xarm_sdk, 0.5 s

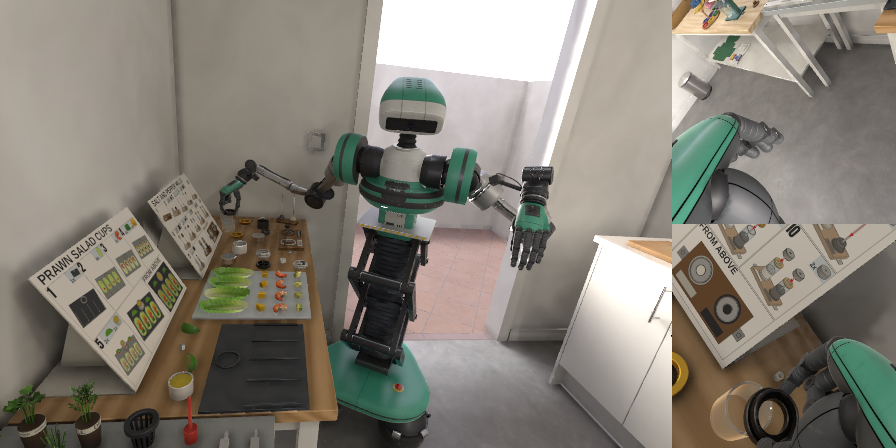R 75 -746 882, 0 -1 -100, 83 -56 1, 28, tips 15 17 124, 15 75 125, 7 44 64, -10 42 57, -22 41 52. L 371 386 1064, 0 0 -100, -100 0 0, 96, tips 15 12 123, 21 -106 124, 4 -106 125, -13 -107 122, -28 -104 102. Base. Camera 1334 244 1397, -88 -33 -33, -38 92 10
right.set_servo_cartesian([75.1, -745.5, 881.5, 179.5, 0.6, 56.1])
right.set_gripper_position(247)
right.move_thumb(15.0, 16.8, 124.5)
right.move_index(14.8, 75.1, 125.3)
right.move_middle(6.5, 44.3, 63.6)
right.move_ring(-9.9, 41.5, 56.9)
right.move_little(-21.6, 40.6, 51.8)
left.set_servo_cartesian([370.5, 385.7, 1064.1, 180.0, 0.0, -90.0])
left.set_gripper_position(850)
left.move_thumb(15.1, 12.0, 123.1)
left.move_index(21.1, -105.7, 124.2)
left.move_middle(4.0, -106.2, 125.3)
left.move_ring(-12.5, -106.9, 121.5)
left.move_little(-28.1, -104.4, 102.2)
base.move(0.0, 0.0, 0.0)

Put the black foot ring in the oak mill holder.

right.set_servo_cartesian([43.5, -623.1, 880.1, 180.0, 0.1, 74.6])
right.set_gripper_position(111)
right.move_thumb(16.0, 27.0, 122.5)
right.move_index(15.9, 64.5, 123.6)
right.move_middle(6.5, 44.7, 62.9)
right.move_ring(-9.9, 42.0, 56.5)
right.move_little(-21.5, 41.4, 51.0)
left.set_servo_cartesian([370.8, 385.6, 1064.0, 180.0, 0.0, -90.0])
base.move(0.1, 0.1, 0.0)
